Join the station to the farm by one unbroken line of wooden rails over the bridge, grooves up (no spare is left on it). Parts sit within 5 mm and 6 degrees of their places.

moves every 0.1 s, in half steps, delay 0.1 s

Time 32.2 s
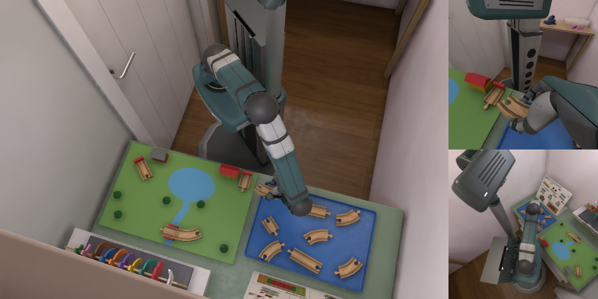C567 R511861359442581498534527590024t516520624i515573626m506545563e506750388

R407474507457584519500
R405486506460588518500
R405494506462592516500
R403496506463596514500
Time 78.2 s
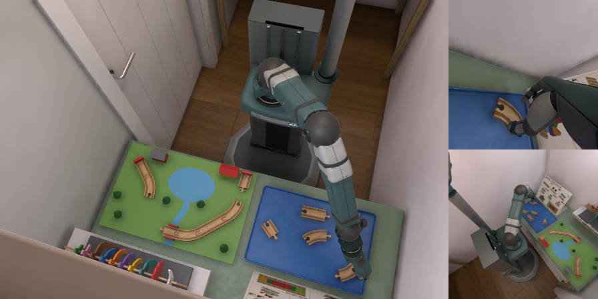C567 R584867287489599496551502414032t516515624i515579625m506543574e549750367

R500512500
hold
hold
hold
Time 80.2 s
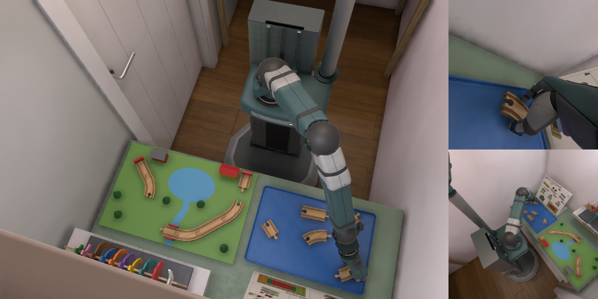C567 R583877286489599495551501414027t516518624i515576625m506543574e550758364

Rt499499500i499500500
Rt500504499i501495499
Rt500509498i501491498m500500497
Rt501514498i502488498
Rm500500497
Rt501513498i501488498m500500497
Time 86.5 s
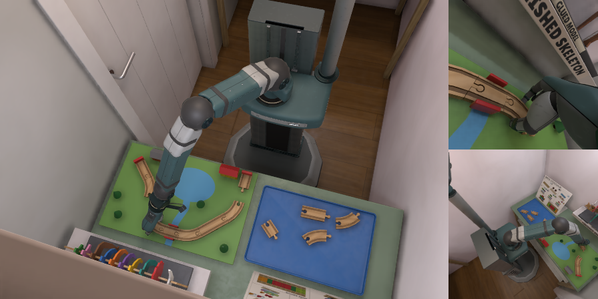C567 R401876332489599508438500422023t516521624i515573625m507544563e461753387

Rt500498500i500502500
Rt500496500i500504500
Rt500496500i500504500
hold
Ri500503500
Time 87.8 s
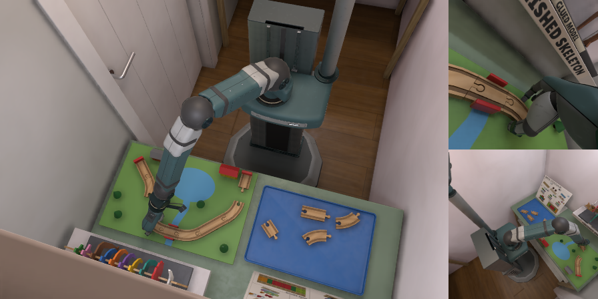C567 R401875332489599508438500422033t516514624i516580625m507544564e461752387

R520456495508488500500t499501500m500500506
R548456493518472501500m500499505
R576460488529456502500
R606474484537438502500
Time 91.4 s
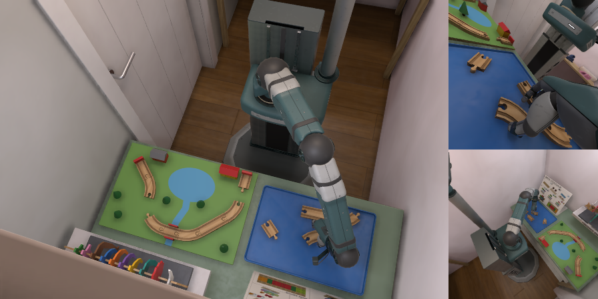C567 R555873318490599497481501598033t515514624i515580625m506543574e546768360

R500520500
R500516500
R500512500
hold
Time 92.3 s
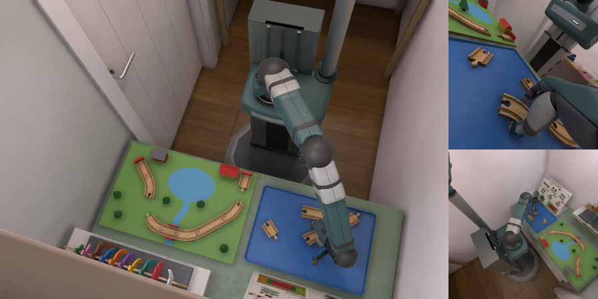C567 R555877318490599497481501598030t515516624i515578625m506543574e547772359

Rt500504500i500495500
Rt500504500i500495500
Rt500499500i500499500
Rt500501500i500498500m500500499
Rm500500498
Rt500504500i500496500m500500497
hold
Rt500504499m500500498
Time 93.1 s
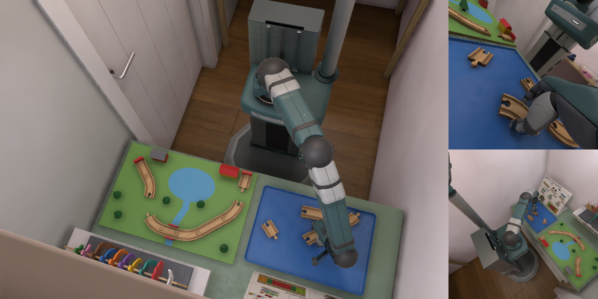C567 R555877318490599497481501598025t515518625i515573626m507543572e547772359

hold
hold
R500500500498510508500i501496499
R502500499498520516500
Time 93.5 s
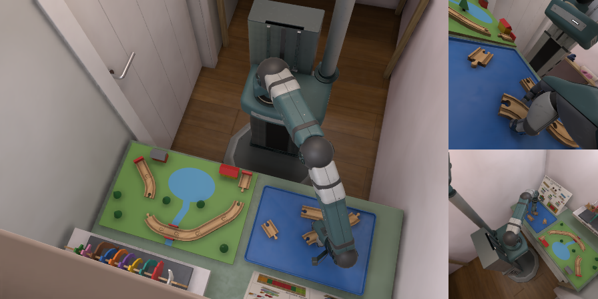C567 R555877318490599497482501598025t515519624i515573626m507543570e547772359

R506502500499530527500
R506502500499536533500
R506502500500532531500
R504502499502524523500
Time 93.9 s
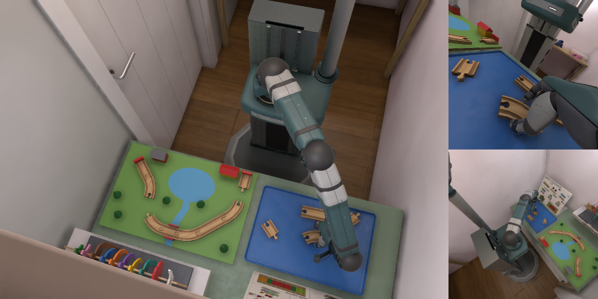C567 R556877318469595500505501600025t515519624i515573626m507543570e548778359

R502502499503512513500
R500500500501504504500
hold
hold
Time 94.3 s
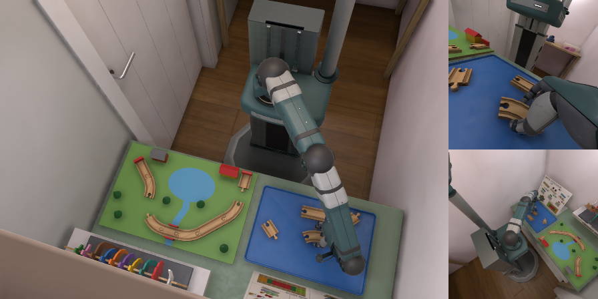C567 R556878318462592504513501599025t515519624i515573625m507543570e549785359

Rt501506500i500495500
Rt501510499i500491499m500500499
Rt501514498i501486497m500500497
R500498500t502514498
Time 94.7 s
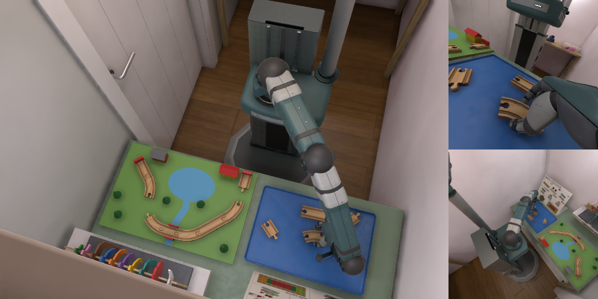C567 R556877318462592504513501599024t515520624i515573626m507543570e549784359

R500492500t501515497i502485496m500500497
R498480499i502486497m500500497
R489466501495506503500m500500497
R478454504492514506500
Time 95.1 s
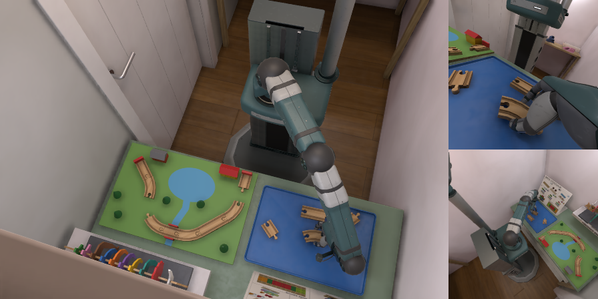C567 R555875318462592504513501599023t515520624i515572625m507543566e549782359

R457444511484528512500m500501498
R435440515477542516500
R412442519471558523500
R395448520468572526500
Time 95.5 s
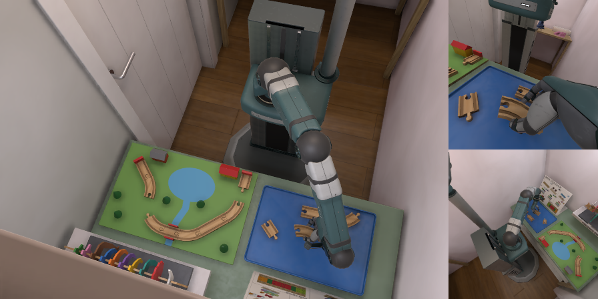C567 R547864320455589501531514594023t515520624i515572625m507544564e543763360

R384462521465582528500
R379474522465588528500
R380486520466594526500
R378494520466598524500
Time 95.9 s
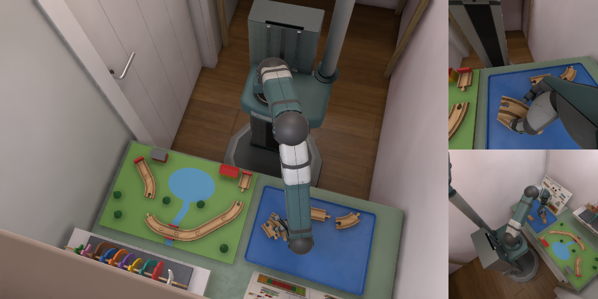C567 R518855325441579513575548546024t515520624i515572625m507544564e527743366

R376498519469602522500
R376498519469602520500
R374500519470604517500
R372498520471604515500
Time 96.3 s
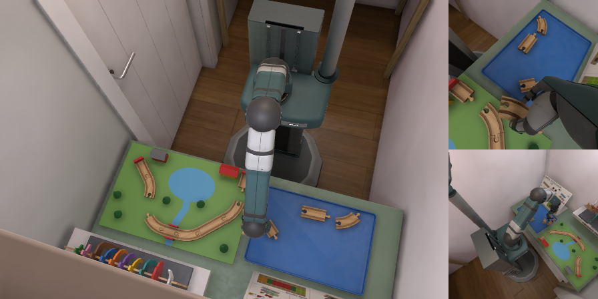C567 R494855329446576536576562482024t515520624i515572625m507544564e509734373

R371498522469604514500
R369498523470606512500
R368496525468604510500
R366496527466602509500
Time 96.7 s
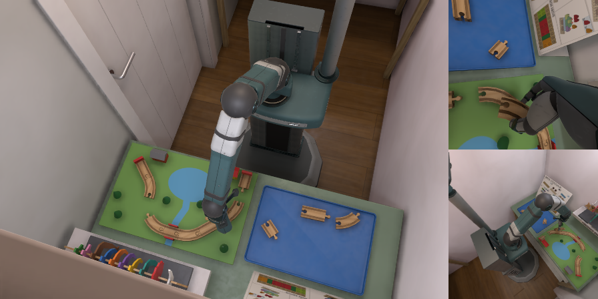C567 R464855335479583551521555419024t515520624i515572625m507544564e493729382

R367496529465600507500
R366498533463598506500
R366498535461596506500
R369500538459592505500
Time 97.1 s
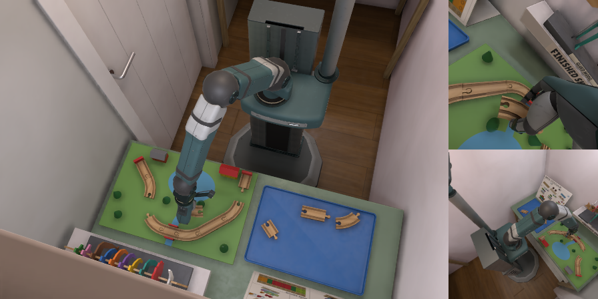C567 R437854340508595531454531417024t515520624i515572625m507544564e481727391

R371502536455588504500
R375506538453584503500
R381514537453578503500
R390524536455568504500
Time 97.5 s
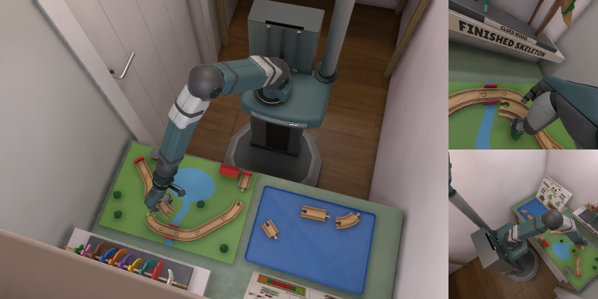C567 R410855346514599491410509457024t515520624i515572625m507544564e470730399

R409538528462554504500
R431548522470540504500
R459554513481524503500
R479552507491512502500
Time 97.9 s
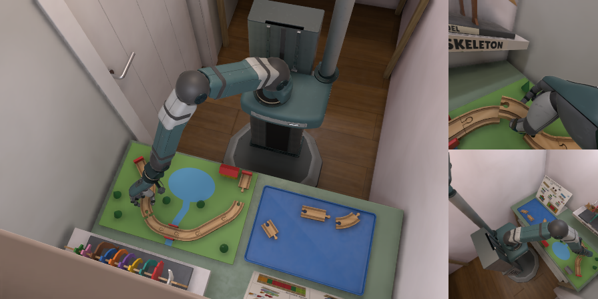C567 R392863350504592462400501492024t515520624i515572625m507544564e460740401

R493542504
R498530501
hold
R500504500499500502500
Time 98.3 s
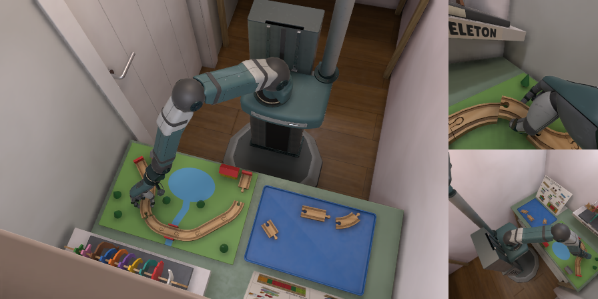C567 R391871351502591459400500495024t515520624i515572625m507544564e455747400

hold
hold
R500500500502498499500
R501502502
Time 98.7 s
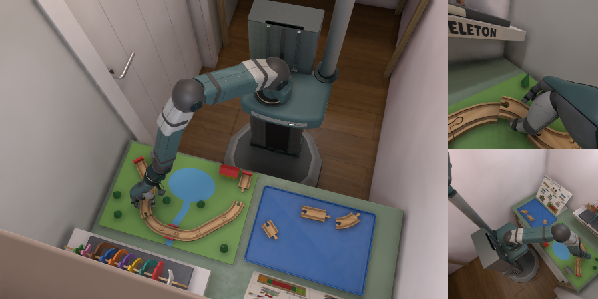C567 R391871351502591459400500495024t515520624i515572625m507544564e455748400

R501502502502498499500
R499502502
R499504502
R499510502
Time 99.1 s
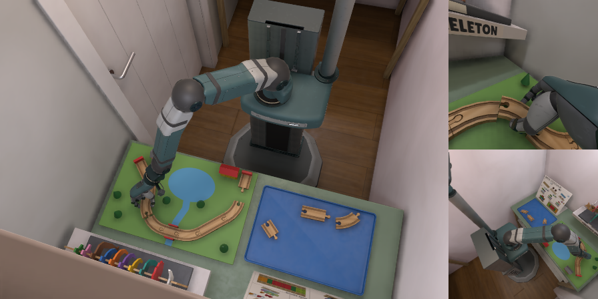C567 R391872351503592461400500494024t515520624i515572625m507544564e455748400

R500510500
R500508500
R500506500
R500506500t499514497i502485497m500501499
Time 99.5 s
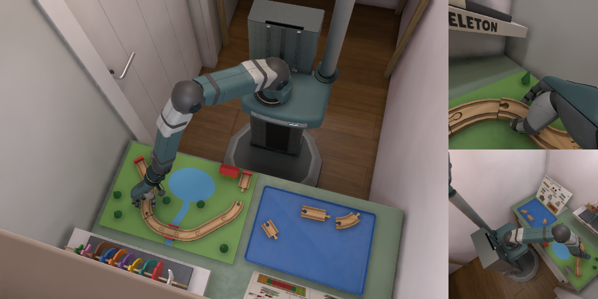C567 R391873351503592461400500494024t515520624i515572625m507544564e454749399

hold
hold
hold
R501500498500498500500
R501500496
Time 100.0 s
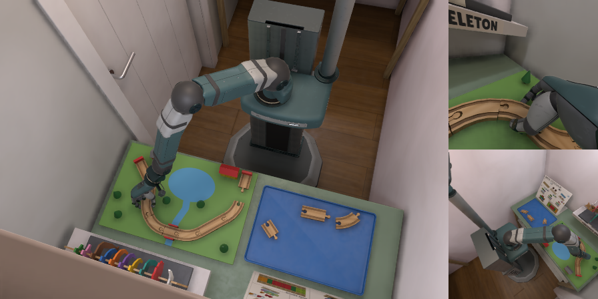C567 R391874351503592461400500494024t515520624i515572625m507545563e454750399

R501500496499498502500
hold
R500502500
R498502499
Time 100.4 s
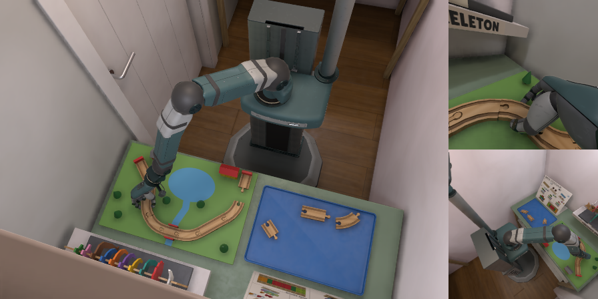C567 R391874351502592461400500493024t514520624i515572625m507545563e454750399

R499502498
hold
R502502499t501514498
R502500499
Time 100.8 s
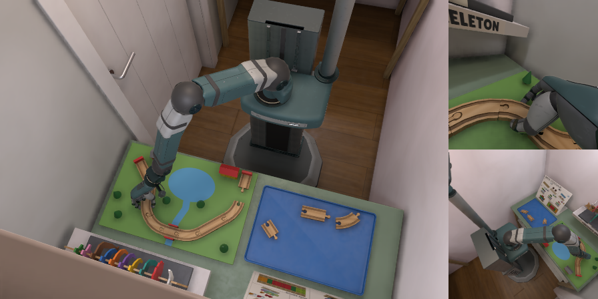C567 R390874351503592461400500493024t514520624i515572625m507545563e454750399

R502500499
R502500501
hold
R500500500
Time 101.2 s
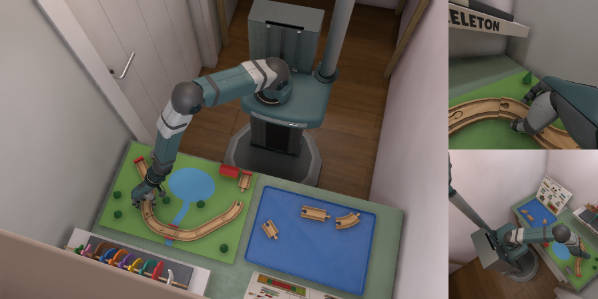C567 R391874351502592461400500493024t514520624i515572625m507545563e454750399

hold
hold
R500502500
R500504500
R498506499501500498500t502515497
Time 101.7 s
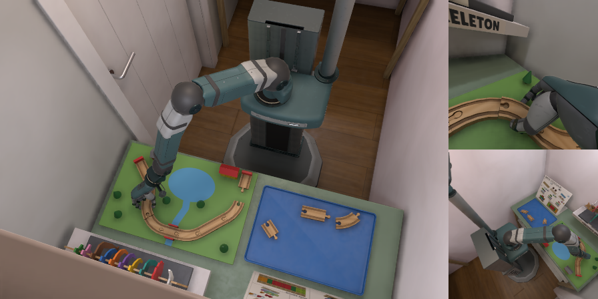C567 R391874351502592461400500493024t514520624i515572625m507545563e454750399

R498506499
R498506501
R499504502
hold
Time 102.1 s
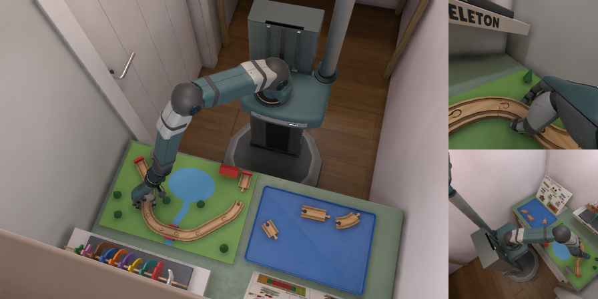C567 R390876351503592461400500493024t515520624i515572625m507545563e453752399

R500502500
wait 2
Rt500508499i501493499
Rt499500500i500499500
Rt500498500i500502500
Rt500496500i500504500
Rt500496500i500504500
Ri500504500
Rt500497500i500504500
Rt500497500
Rt500497500i500503500
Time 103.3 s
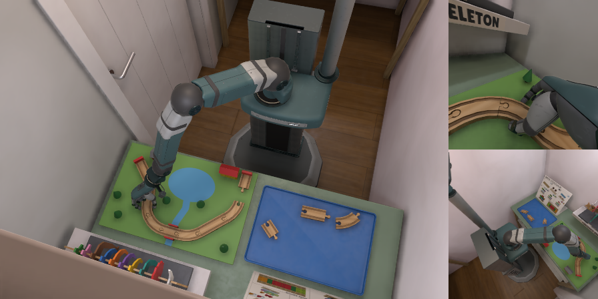C567 R390876351503592461400500493030t515516624i515576625m507545563e453752399

Rt500497500
R500502500
Ri499503500
Rt499498500
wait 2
R500490500
R499476502t500502500i501498500m500498511
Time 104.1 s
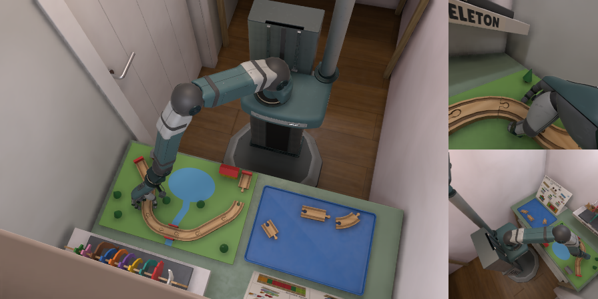C567 R391876351503592461400500493033t515514624i515578625m507545563e453752399

R501454513502500501500t500508499i501492499m500498510
R506438529504500501500t501513499i502487499m500499505
R513426556508498502500t500501500i500502500m500500504
R520422583512498501500
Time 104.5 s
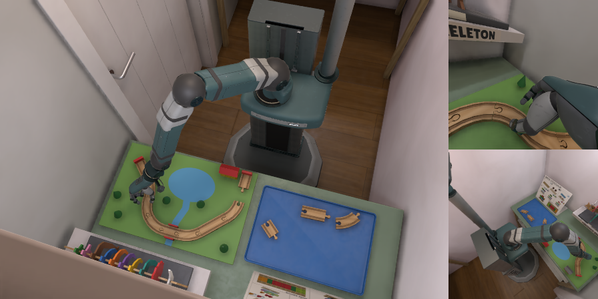C567 R391865355502593463400500493020t515521624i516570625m507543571e456744402

R525424609516498502500i499507501
R529430627520498504500
R531444633520500502500
R530460635521502500500
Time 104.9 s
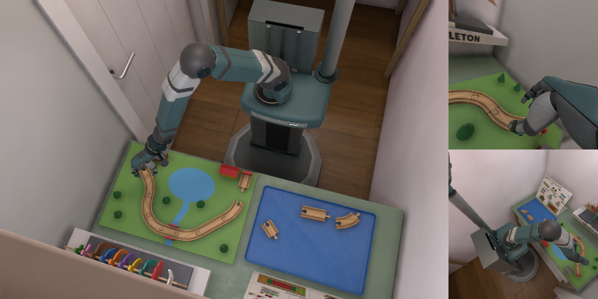C567 R397850380500597475400498492029t515517624i515577626m507543574e465726414

R528480637521502500500
R527494639521504500500
R528500637519504497500
R527500632520506495500
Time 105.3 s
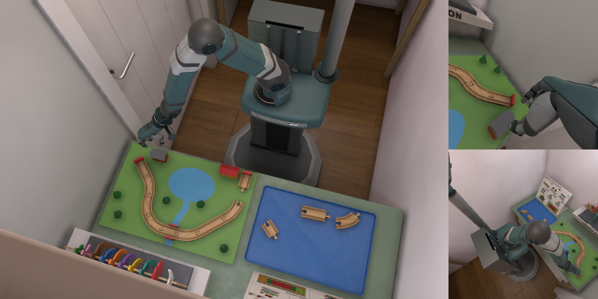C567 R403846408499599488400499494029t515517624i515577626m507543574e472717427

R524500615516506496500
R518502590513504497500
R508502558509502498500
R503502532
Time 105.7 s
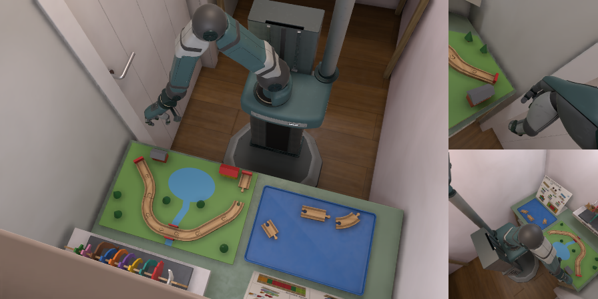C567 R407846430501600499400501497029t515517624i515577626m507543574e475714436

R502500515502502499500
hold
hold
hold
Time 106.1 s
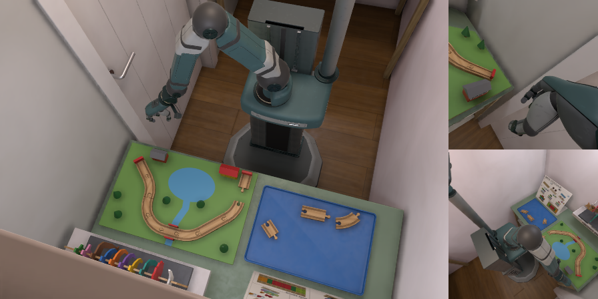C567 R408846432502600500400502498029t515517624i515577626m507543574e475714438

hold
B500500504
B500500510
R500500500 B499500517
B498500524
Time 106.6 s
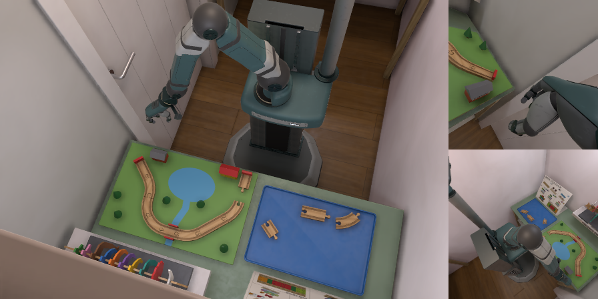C567 R408846430502600500400502496029t515517624i515577626m507543574e475714437

B498500531
B498500538
R501500498 B498500544
B498500550
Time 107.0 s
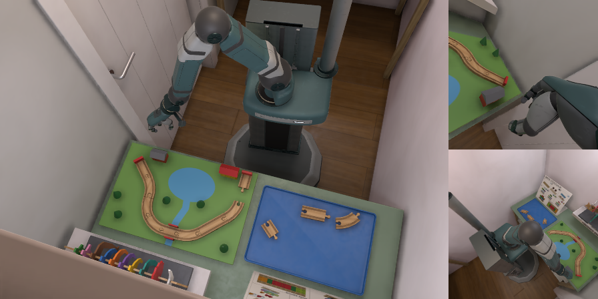C567 R411846420502600500401502486029t515517624i515577626m507543574e477714434

B498500555
B497500560
R501500498500500500500 B496500565
B496500570
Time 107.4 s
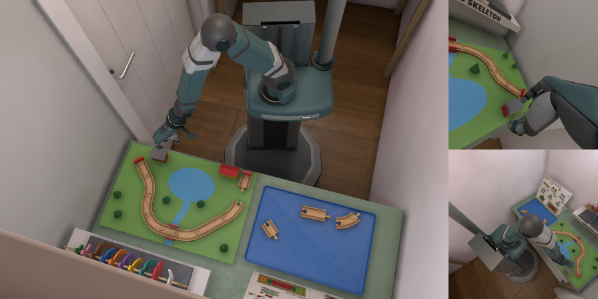C567 R418846404502600500404502472029t515517624i515577626m507543574e481714427

B496500574
B496500577
B496500579
B496500582
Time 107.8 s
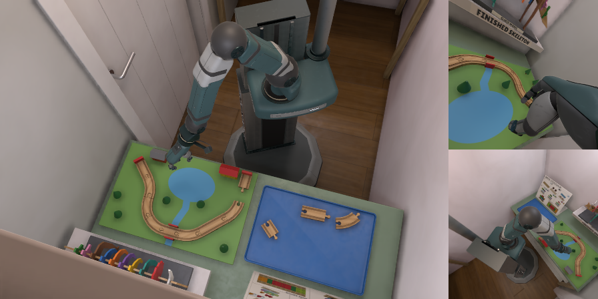C567 R431846384502600501413502452029t515517624i515577626m507543574e488714420

B496500584
B496500585
B496500585
B495500585
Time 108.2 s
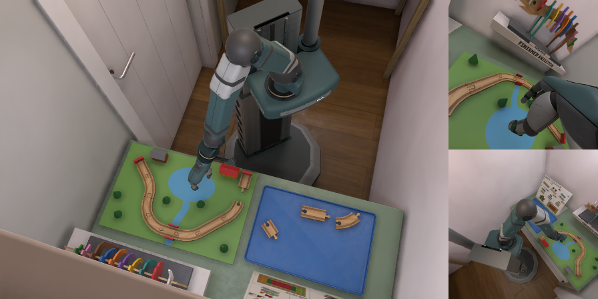C567 R455846362501600501430502429029t515517624i515577626m507543574e498714414

B495500585
B496500584
B496500582
B496500579
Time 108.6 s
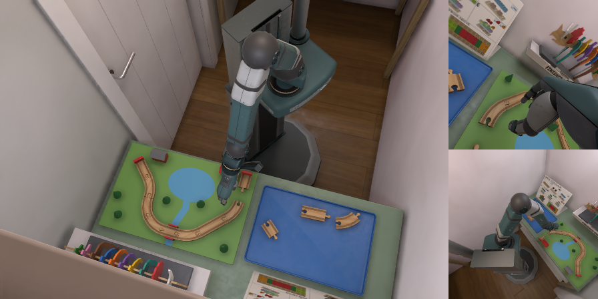C567 R480846350501600501450502414029t515517624i515577626m507543574e509714410

B496500576
B496500572
B496500568
B497500564
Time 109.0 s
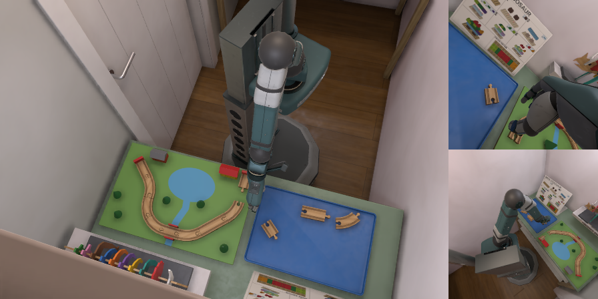C567 R504846344501600502470502405029t515517624i515577626m507543574e519714409

B497500559
B497500553
B497500547
B498500541
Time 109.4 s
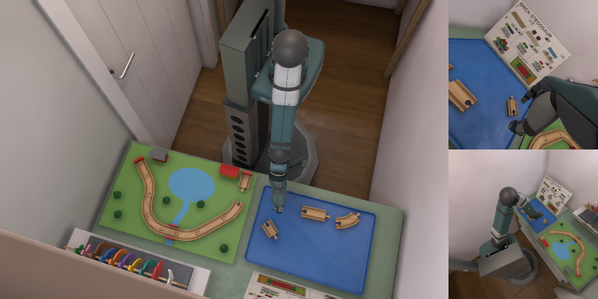C567 R524846343500600502487502401029t515517624i515577626m507543574e528714410

R500500500 B498500534
B498500527
B499500521
B499500515
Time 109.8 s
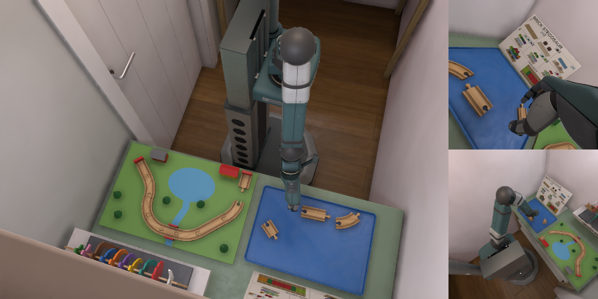C567 R534846344500600502496502400029t515517624i515577626m507543574e532714412

R500500500 B500500507
R498500499 B504500501
B514500499
B527500499
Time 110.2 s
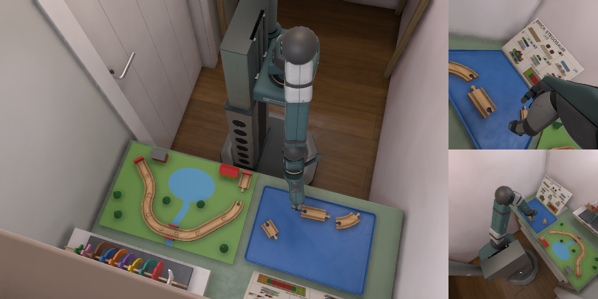C567 R537846344500600502499502400029t515517624i515577626m507543574e534714412

B540500499
B550500498
B558500498
B562500499
